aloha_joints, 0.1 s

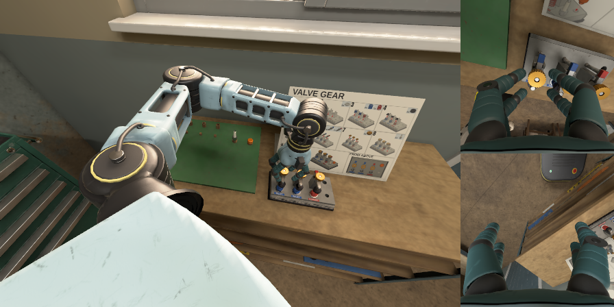R joints -5 135 22 118 -44 80 125, 376 -263 304, 0 0 -100, 0 100 0, 112, tips 19 -66 131, 19 66 131, -19 66 131, -19 -66 131. L joints 86 53 -90 115 -94 88 26, 426 179 110, 0 0 -100, 81 -59 0, 33, tips 19 25 131, 19 -25 131, -19 -25 131, -19 24 131. Torso joints 690. Base. Head 51 50. Camera 101 60 565, 40 50 -77, 78 -63 0
[1.497, 0.919, -1.574, 2.013, -1.642, 1.531, 0.461, 0.30, 0.019, 0.025, 0.131, 0.019, -0.025, 0.131, -0.019, -0.025, 0.131, -0.019, 0.024, 0.131, -0.091, 2.359, 0.391, 2.058, -0.766, 1.401, 2.185, 1.00, 0.019, -0.066, 0.131, 0.019, 0.066, 0.131, -0.019, 0.066, 0.131, -0.019, -0.066, 0.131, 0.690, 0.000, 0.000, 0.000, 0.889, 0.875]

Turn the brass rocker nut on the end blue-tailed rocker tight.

[1.489, 0.893, -1.562, 2.009, -1.644, 1.540, 0.810, 0.30, 0.019, 0.025, 0.131, 0.019, -0.025, 0.131, -0.019, -0.026, 0.131, -0.019, 0.024, 0.131, -0.091, 2.359, 0.391, 2.057, -0.766, 1.401, 2.185, 1.00, 0.019, -0.066, 0.131, 0.019, 0.066, 0.131, -0.019, 0.066, 0.131, -0.019, -0.066, 0.131, 0.690, 0.000, 0.000, 0.000, 0.888, 0.875]
